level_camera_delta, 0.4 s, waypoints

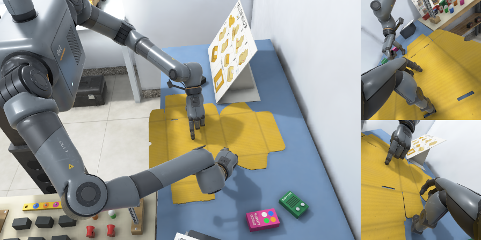R 84 915 619, 13 96 24, 46 -27 85, 38, tips 17 9 115, 27 83 116, 6 44 75, -13 40 67. L -19 916 829, 0 100 -1, -13 1 99, 63, tips 17 8 123, 28 -99 125, 6 -44 75, -13 -40 67. Base. Camera 932, -6 72 69, 100 8 0

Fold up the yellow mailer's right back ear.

R499502501501500500499t502501500i500500500m500500500r500500500 L500513500500500500499t500499500i500500500m500500500r500500500 B500500500
